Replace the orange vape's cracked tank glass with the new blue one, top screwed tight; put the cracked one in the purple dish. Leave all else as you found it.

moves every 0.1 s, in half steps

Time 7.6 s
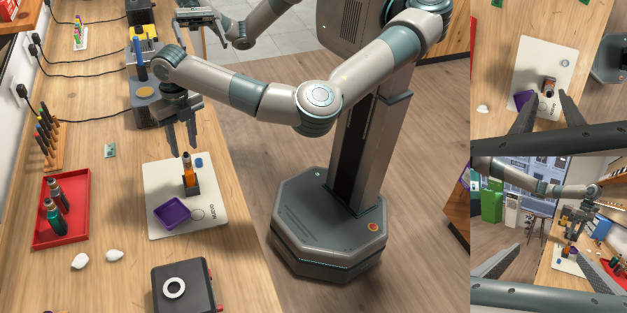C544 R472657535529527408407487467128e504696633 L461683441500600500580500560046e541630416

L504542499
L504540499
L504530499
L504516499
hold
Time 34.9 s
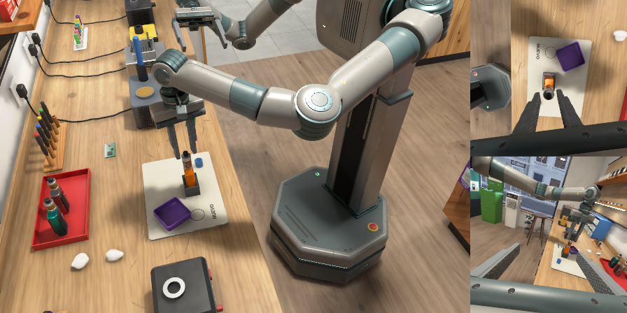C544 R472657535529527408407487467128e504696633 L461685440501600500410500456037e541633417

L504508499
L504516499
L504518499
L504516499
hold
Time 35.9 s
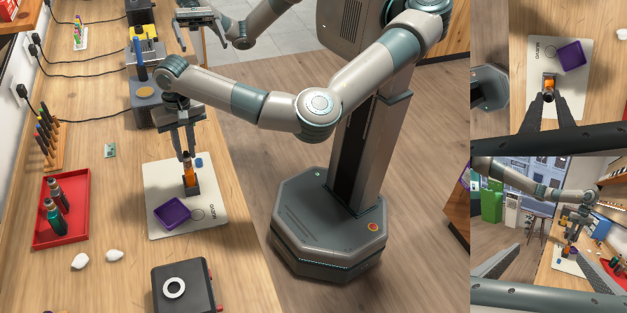C544 R472657535529527408407487467128e504696633 L461689440500600500410500456024e542635417

hold
L504496499500494500500
L504494499500482500500
L504488499500476500500
L504482499500476500500
L504476499500480500500
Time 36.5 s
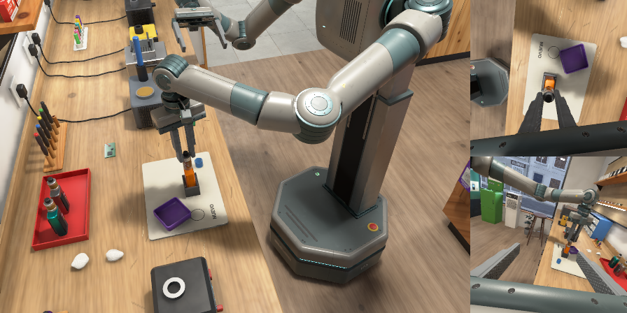C544 R472657535529527408406487467128e504696633 L461689440500600500415500447025e542635417

L504474501500486500500
L504484501
L502494500
L502498498
hold
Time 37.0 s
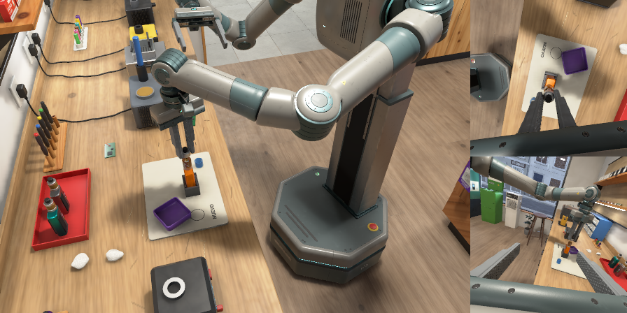C544 R472657535529527408407487467128e504696633 L461685440501600500419500442025e541634417

hold
hold
hold
R502504489502500500497 L506498497500504500500
R499510474504502499489 L509496492500510500500
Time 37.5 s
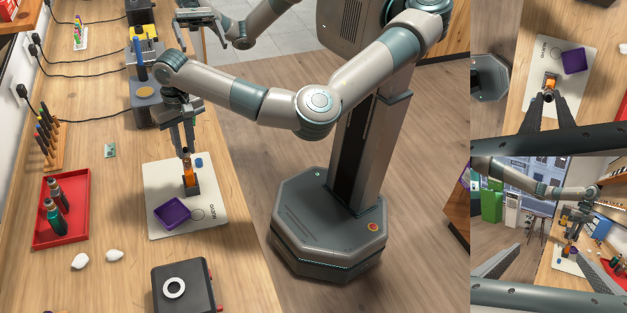C544 R472657534529527408406488467117e504696632 L461685440501600500418500443025e541634417

R494524446506502499500 L515492483500520500500
R492536422508504501489 L520490474500530500500
R488546401510504500500 L524488467502538500500e523478471
R486550391512506500490 L526490465502544500500e525472469
R485554385514506499500 L526490467502546500500
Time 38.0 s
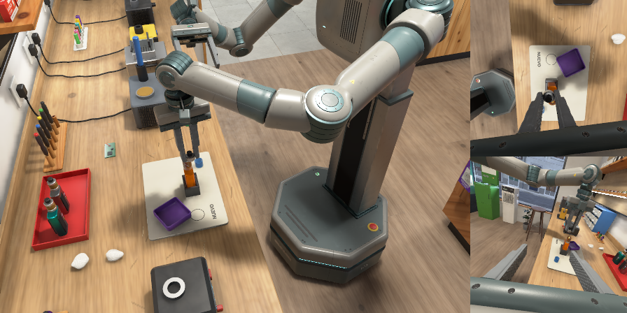C544 R469667515527533410406491469096e500698622 L465684434501600500406501466025e545630412

R485554385514508499489 L527494469500546500500
R485556385514508499500e477510409 L527498471500544500500
R485556385514508499490e480508404 L525502471500544500500
R484556383514506499500e482506404 L523506471500546500500
R483554383514506499490e482500404 L521510472500546500500
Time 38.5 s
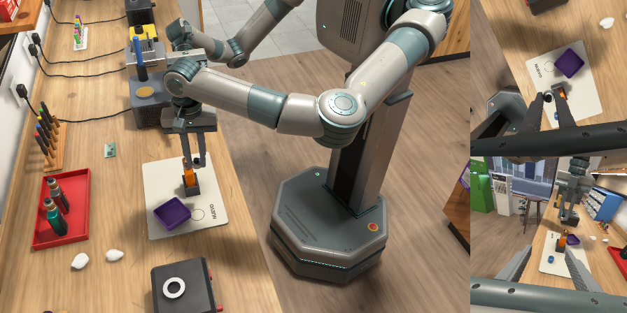C544 R465679489523543413404495472065e495700603 L470684428501600500400501501025e551629406

R483556385514508499500 L522516474500546500500
R483556385514508499489 L522520476500546500500
R485556385514508499500 L520522478500546502500
R483554387514506499492 L518526478500546502500
R484552393512506500500 L517530481500546500500
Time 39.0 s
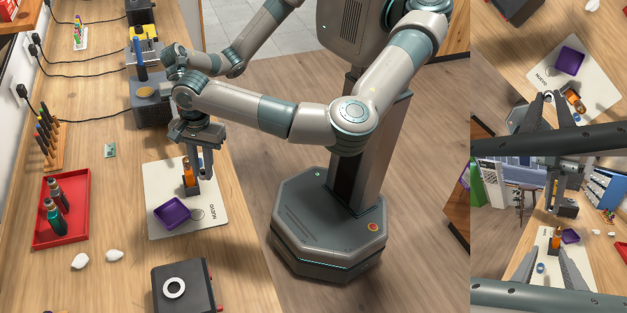C544 R461692464520551417403499476046e492698582 L474689422500600500407500536025e556631402

R486546403512506500497e498484411 L515534483500546500500
R489536427508506501500 L515536483500544500500
R493522452506504501500 L515536483500544500500
R498510476 L516534485500546500500
L516534485500546500500
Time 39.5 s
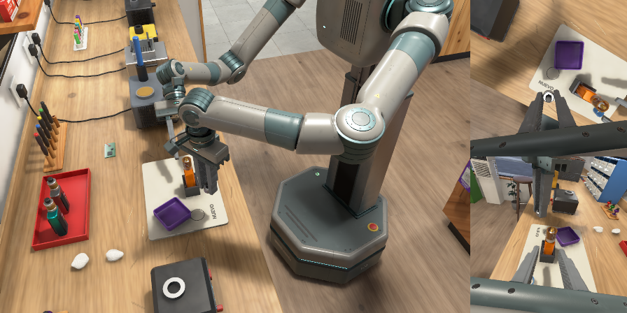C544 R459699450518556419402500478043e492695569 L477698418500600500425500566025e560634400

L516536485500546500500
R500498502 L513538483500546500500
L513536483500546500500
L513536483500546502500
L515538483500544502500
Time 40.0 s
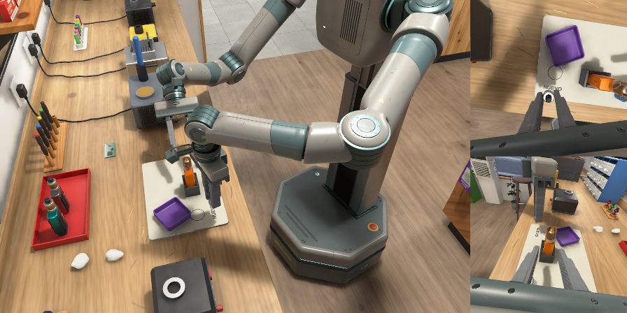C544 R459699450518556419402500478043e492695569 L480707414500600500453500588025e563637398

L516542485500542500500
L512550490500532500500
L507554495500520500500
L504546499
L500528502
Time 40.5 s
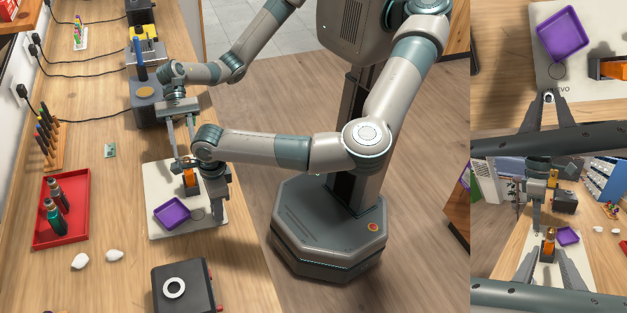C544 R459699450518556419402500478043e492695569 L482718411500600500470500596025e566642398

L500512502
L502504502498500500500
hold
hold
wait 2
R502496502
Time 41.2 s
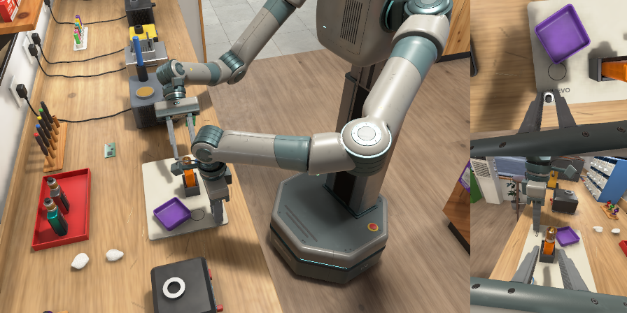C544 R459699450518556419402500478043e492695569 L481718411500600500471500596025e566643399

hold
hold
hold
L502498502
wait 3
L502498502500500500515
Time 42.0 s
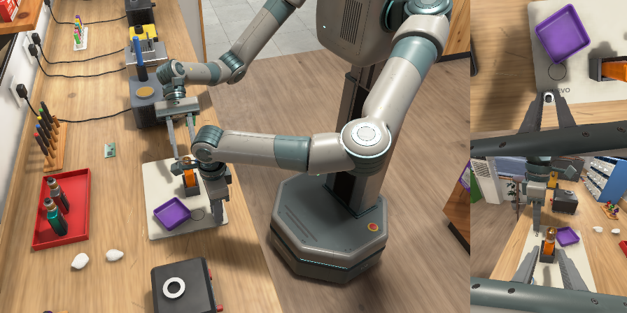C544 R459699450518556419402500478043e492695569 L481718411500600500470500596025e566643399

hold
hold
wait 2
R503502495 L500490502
R505510485 L500478502
R509518472 L500458502
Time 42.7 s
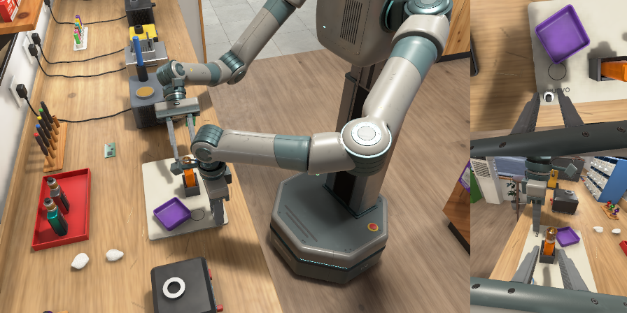C544 R459699449518556419402500478043e492696568 L481717411500600500470500596040e565642398

R510522466 L503442504
R510524464 L499428508499500504500
R510524464 L495422517498502511500
R510522466 L487428529496504521500
R509520472 L481440542494506532500
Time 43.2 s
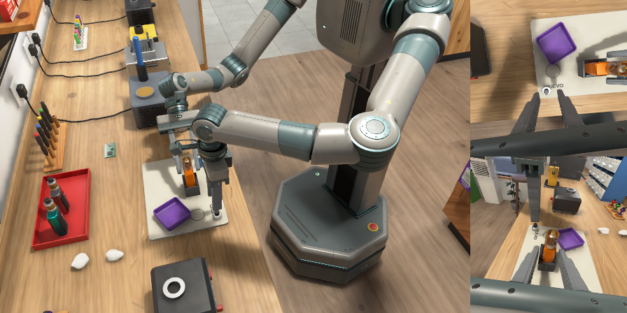C544 R461705441518556419402500478043e494695562 L480703414494600498471500596040e568636395

R505510481 L479454553493508538500
R503504493 L478460555491508540500
L476464557491508540500
L476464557491508540500
L474464560491508540500
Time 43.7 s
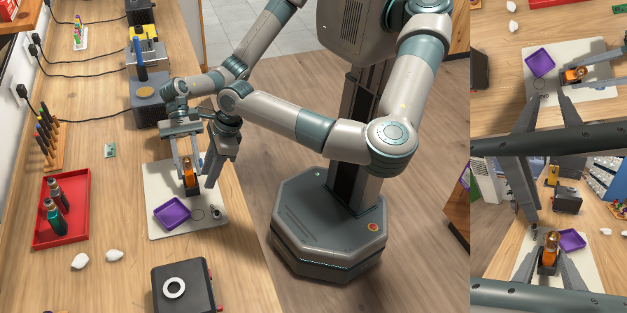C544 R461707438518556419402500478043e495695560 L475694425465593493477499597040e575637392

R500498502 L476462557492508542500
L476464557492510542500
L476462557492510542500
L469474552492508536500
L461492544496506531500
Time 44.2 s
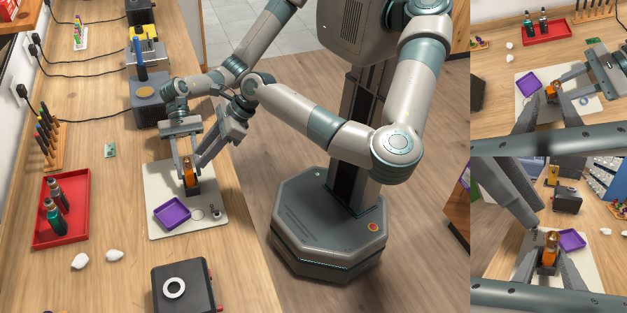C544 R461707438518556419402500478043e495695560 L469686437437577490484500599040e578643392

L456514526496504521500e485532517
L455530512
L462532501
L471528499
L484516499
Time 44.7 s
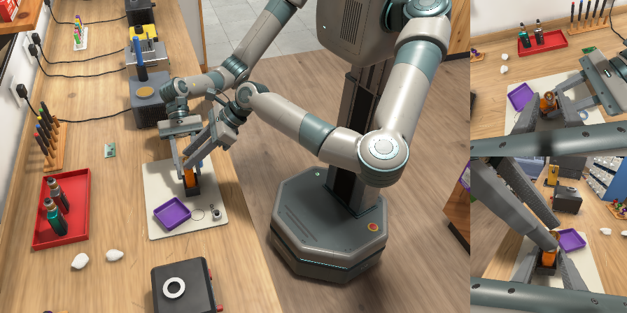C544 R461707438518556419402500478043e495695560 L460692440430571490486500599040e574648395

hold
hold
R502498502500500500460 L500498502500500500460
R502498502500500500460
R500498502500500500461
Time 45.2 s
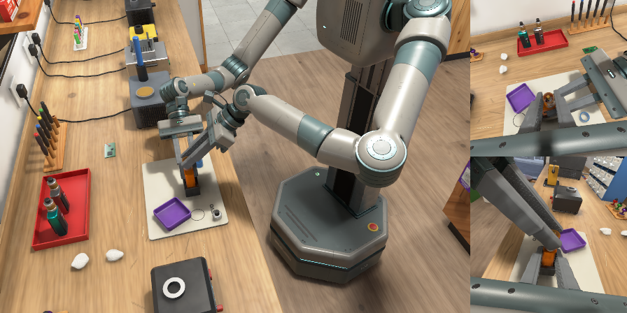C544 R461707438518556419402500479026e495695560 L459693440430571490486500599024e574649396

R502498502
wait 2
R502500502 L500494502
R502502502 L500490502
L500486502
R502504502 L500480502
L500474502
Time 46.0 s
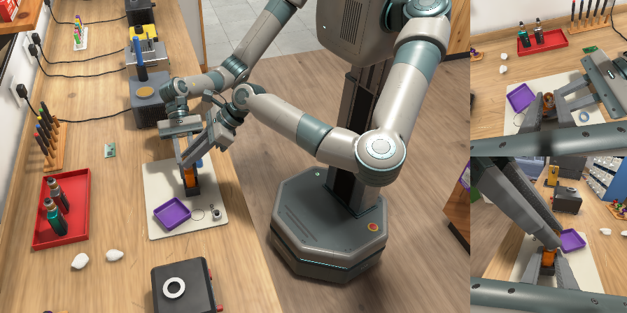C544 R461707438518556419402500478026e494695560 L459692440431571490486500599024e574648396

L500470502
L504472501
L502470502
R502500502 L502468500
R502498502 L502472502
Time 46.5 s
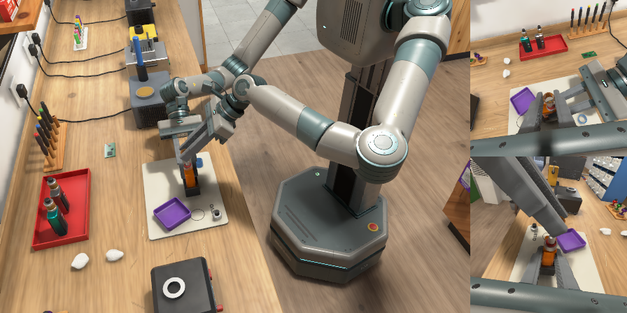C544 R461707438518555419402500479026e495696561 L459685440430571490486500599024e573645395

L502480502
hold
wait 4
L501498504
hold
L501498504
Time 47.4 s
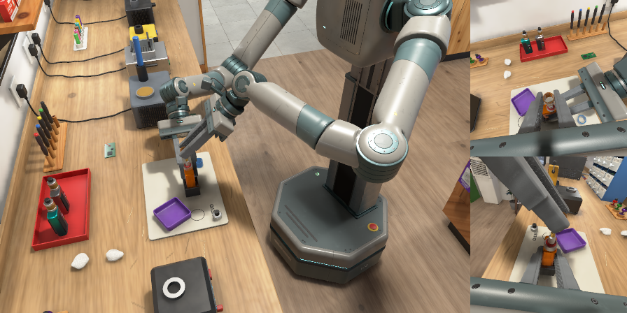C544 R461707438518556419402500479026e495696560 L459683440430571490486500599024e572644395

hold
hold
R502498502500500500521
hold
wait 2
R499494508 L498496498
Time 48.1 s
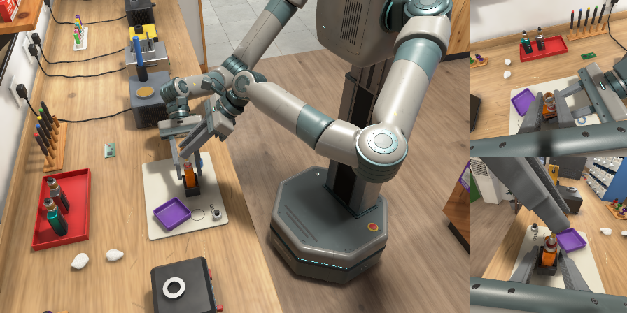C544 R462707438518556419402500479047e495696560 L459683440430571490486500599024e572644395

R497492519 L496492489500502500500
R492488534e497502517 L488488470500504500500e510482490
R489482551 L480486445500506500500e517476485
R491480563502504500500 L472500426500510500500e521482484
R495484572504512499500 L468528416500512502500e524498487
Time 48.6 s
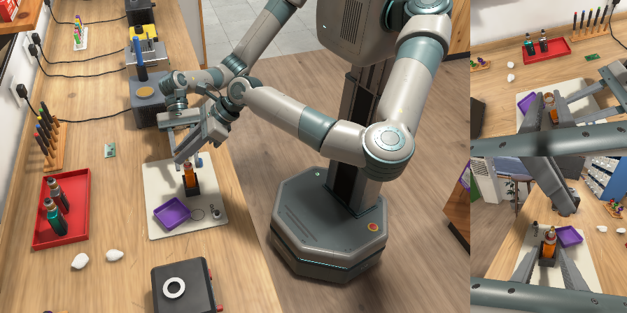C544 R460704446517556419402500479047e494697566 L455682431430571493490500599024e575641393

R503494569508522499497 L471562422500512502500
R511502559510530500500 L476586433500512502500
R519510547512536500500 L482596448498510500500
R521514539514538499500 L484594456498510500500
R523516534514540497500 L488578468498508500500
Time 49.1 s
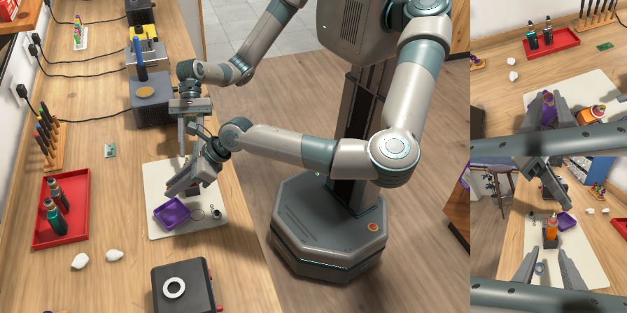C544 R462705458499562422400501502044e500703576 L449700417430571499499500600024e578646393

R523514534512540498500 L492556477
R523516534512540500497 L497532486500502502500
R522514533512536500500e548526487
R517510527510530500500 L502502500
R512506520508522499500
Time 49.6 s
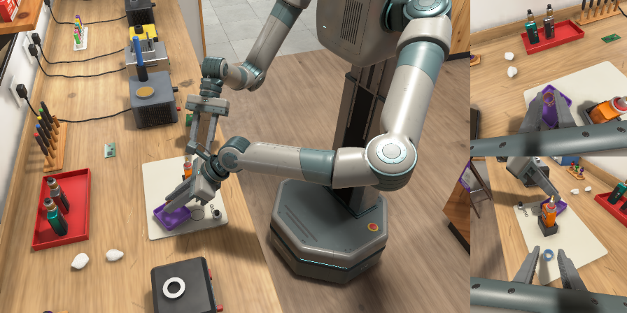C544 R466709465478569431405500531041e511710575 L448708413429570501501500600024e579650394

R506504513504514499500
hold
hold
hold
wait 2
R499506496 L500508502
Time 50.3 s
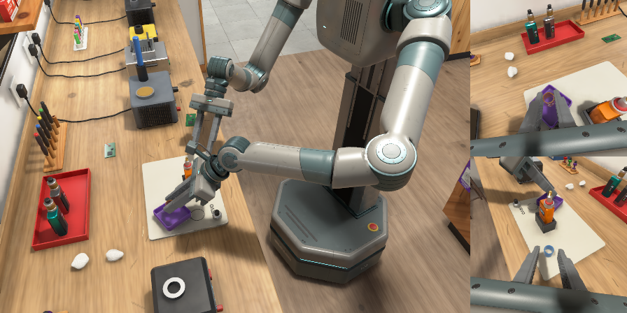C544 R467709467474571434407500536041e513711575 L448708413429571501501500600024e579650394

R494514491500498500500 L500518502
R493524483 L501532504e491510508
R490528479 L501536504
R492526477 L503532504
R492520481 L502522502
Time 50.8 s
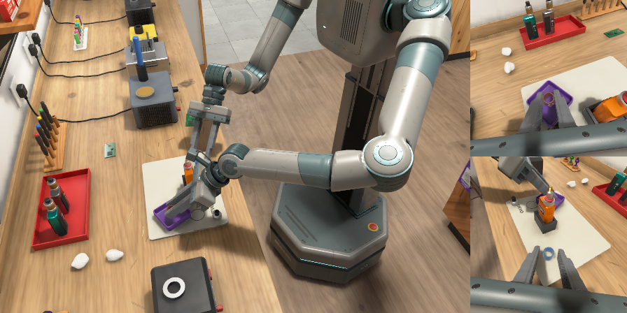C544 R465715463475571434407500536041e513711573 L448714413429571501501499600024e578652395

R496510489
hold
hold
R502498502500500500475 L501498504500500498512
hold
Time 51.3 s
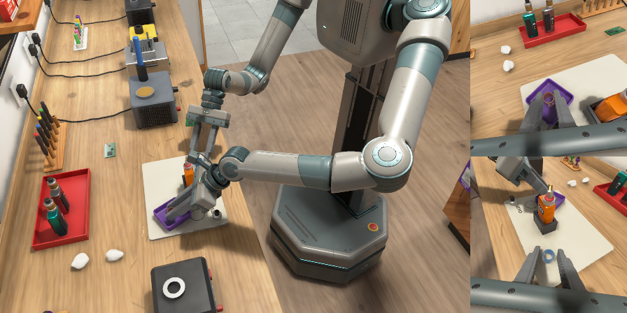C544 R465716461475571434407500536024e514711572 L448715413429571501501500600025e578653395

hold
hold
R501498504
hold
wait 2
R500488502 L509492502
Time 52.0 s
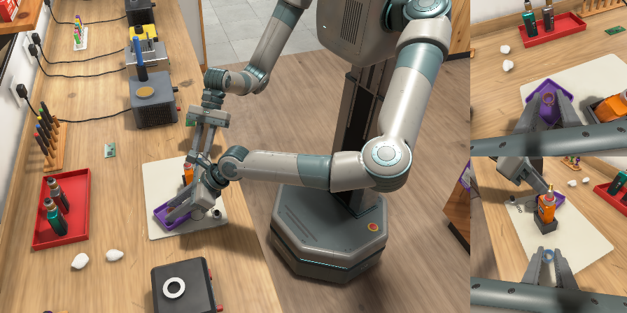C544 R465716461475571434407500536024e514711572 L448715413430571501501500600036e578653395

R500476502 L516484501
R500456500 L529472501
R502438500 L538460497
R500420490e470474457 L546448487
R496406480e460462446 L550438474
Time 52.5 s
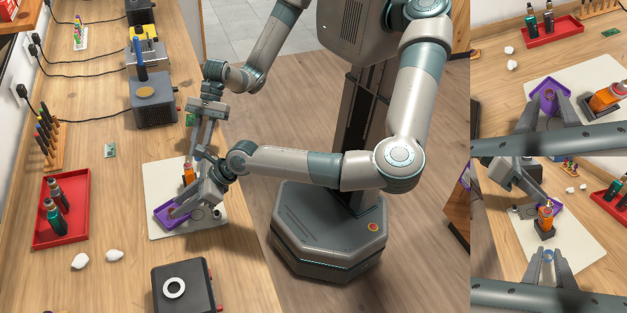C544 R465706460475571434407500536024e510708569 L454709412429571501501500600036e584650392

R494398469e433444447 L548438465
R493394463e410426456 L542444462
R491398451e405416457 L529460470500502500500
R487410441e408410456 L519472480
R485442432e438426452 L511484492
